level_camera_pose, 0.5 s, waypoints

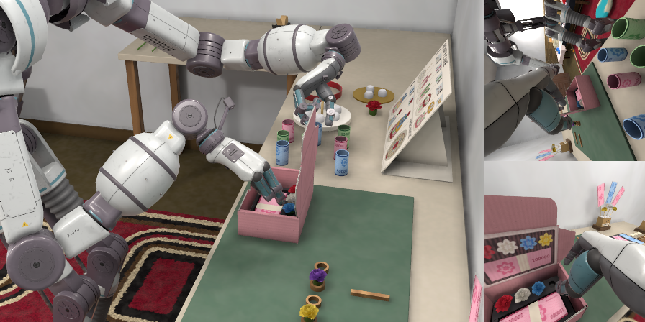R 52 774 1190, 47 87 15, 53 -14 -84, 27, tips 21 25 153, 22 92 155, 9 55 92. L 188 718 1452, 15 58 -80, 98 0 18, 17, tips 22 -32 153, 23 -84 155, 9 -54 93. Base. Camera 900, -1 50 87, 100 2 0
R513693547547587515553486416027t500500500i500500500m500500500 L547680613515558420598500518017t500500500i500500500m500500500 B500500500

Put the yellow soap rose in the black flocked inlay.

R507694509518597486582478448027i500499499 L547680613515558420598500518016m499500500
